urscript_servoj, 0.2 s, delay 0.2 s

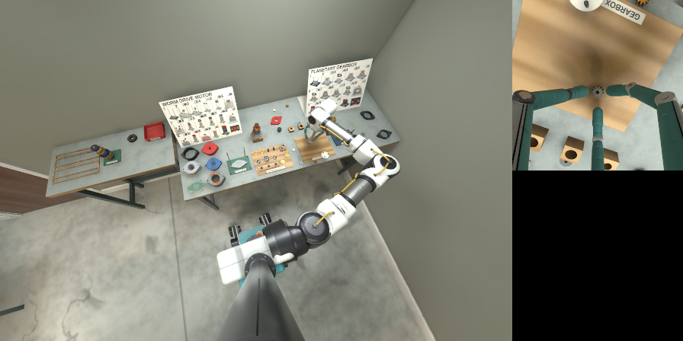R joints 83 77 -86 97 86 -83 -59, 524 -546 42, 0 0 -100, 18 98 0, 29, tips 0 -21 199, 18 10 200, -18 11 200. Torso joints 313. Base. Camera 86 -30 1012, 34 -11 -93, -33 -94 0
servoj([1.4470, 1.3436, -1.5094, 1.6999, 1.5011, -1.4553, -1.0333])
rq_move(213)
set_thumb([0.000, -0.021, 0.199])
set_index([0.018, 0.010, 0.200])
set_middle([-0.018, 0.011, 0.200])
set_torso([0.313])
set_base([0.000, 0.000, 0.0000])

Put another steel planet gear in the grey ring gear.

servoj([1.4166, 1.3385, -1.5202, 1.6916, 1.4892, -1.4161, -1.0342])
set_thumb([0.000, -0.021, 0.200])
set_index([0.017, 0.010, 0.200])
set_base([0.000, 0.000, -0.0001])
